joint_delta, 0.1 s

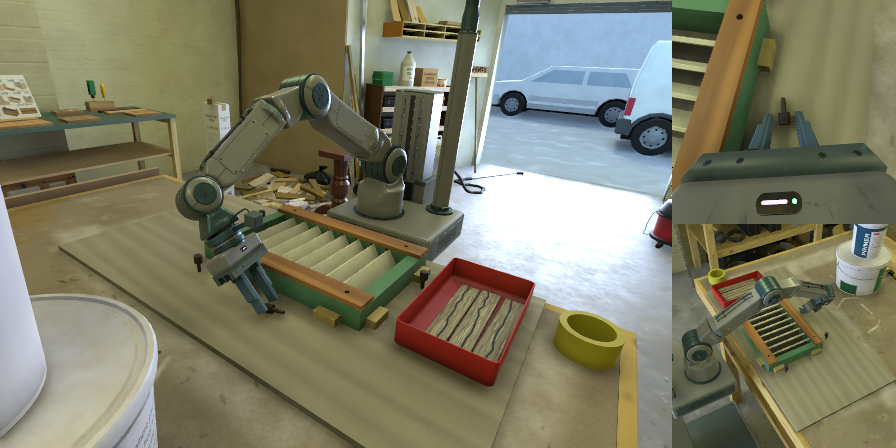R joints 10 53 14 70 24 70 -116, 666 100 35, -15 56 -82, 97 26 0, 31. Torso joints 503. Base. Camera 1097 546 463, -76 -52 -40, -58 81 4

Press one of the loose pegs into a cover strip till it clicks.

R498503501506501490498500 B500500500
